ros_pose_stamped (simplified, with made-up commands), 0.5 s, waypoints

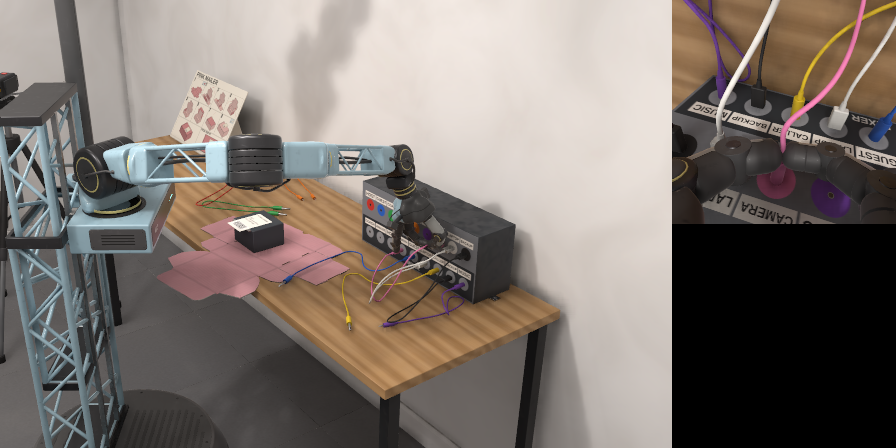R 887 45 128, 39 6 -92, -64 74 -22, 0, tips 0 -14 157, 30 106 172, 0 8 159, -30 102 173. Base. Camera 613 -1928 1112, 1 91 -42, 100 -1 0
pose: {position: {x: 0.8874, y: 0.0452, z: 0.1279}, orientation: {x: -0.359, y: 0.911, z: -0.044, w: 0.197}}
gripper: {position: 0.0000}
thumb: {thumb_x: 0.0000, thumb_y: -0.0135, thumb_z: 0.1572}
index: {index_x: 0.0303, index_y: 0.1055, index_z: 0.1717}
middle: {middle_x: 0.0000, middle_y: 0.0082, middle_z: 0.1588}
ring: {ring_x: -0.0303, ring_y: 0.1021, ring_z: 0.1727}
base: {forward: 0.0000, left: 0.0000, turn_left: 0.000}

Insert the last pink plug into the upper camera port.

pose: {position: {x: 0.8865, y: 0.0486, z: 0.1277}, orientation: {x: -0.362, y: 0.910, z: -0.044, w: 0.198}}
thumb: {thumb_x: 0.0000, thumb_y: 0.0042, thumb_z: 0.1450}
index: {index_x: 0.0303, index_y: 0.0982, index_z: 0.1751}
middle: {middle_x: 0.0000, middle_y: -0.0200, middle_z: 0.1388}
ring: {ring_x: -0.0303, ring_y: 0.0945, ring_z: 0.1761}
base: {forward: 0.0001, left: 0.0000, turn_left: 0.000}
